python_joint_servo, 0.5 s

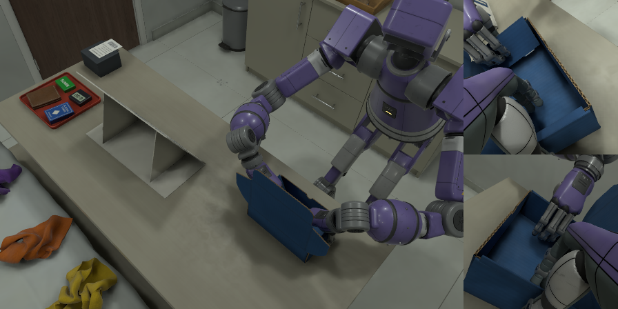R joints 73 28 -35 85 82 -84 -56, 527 -74 49, 0 12 -99, 1 99 12, 24, tips 15 9 127, 20 46 123, 5 50 123, -12 48 120. L joints 75 33 -44 93 74 -85 -44, 504 101 32, 0 13 -99, -6 99 13, 73, tips 15 -4 125, 21 -91 125, 4 -92 127, -12 -90 122. Torso joints 389. Base. Camera 1121 339 1121, -45 -45 -77, -73 69 3
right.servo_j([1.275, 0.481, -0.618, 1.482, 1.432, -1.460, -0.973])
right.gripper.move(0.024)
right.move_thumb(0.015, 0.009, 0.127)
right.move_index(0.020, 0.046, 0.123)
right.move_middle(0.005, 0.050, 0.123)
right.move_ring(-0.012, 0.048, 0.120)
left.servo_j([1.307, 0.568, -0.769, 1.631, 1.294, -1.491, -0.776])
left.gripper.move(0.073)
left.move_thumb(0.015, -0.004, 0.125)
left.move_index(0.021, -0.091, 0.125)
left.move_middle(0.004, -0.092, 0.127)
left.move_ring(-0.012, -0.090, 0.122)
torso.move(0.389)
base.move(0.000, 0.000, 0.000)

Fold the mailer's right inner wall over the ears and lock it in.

right.servo_j([1.291, 0.494, -0.645, 1.475, 1.399, -1.486, -0.969])
right.gripper.move(0.000)
right.move_thumb(0.016, 0.042, 0.119)
right.move_index(0.019, 0.031, 0.117)
right.move_middle(0.005, 0.039, 0.121)
right.move_ring(-0.011, 0.046, 0.119)
left.servo_j([1.346, 0.566, -0.650, 1.703, 1.460, -1.545, -0.669])
left.gripper.move(0.070)
left.move_index(0.021, -0.090, 0.125)
left.move_middle(0.004, -0.090, 0.126)
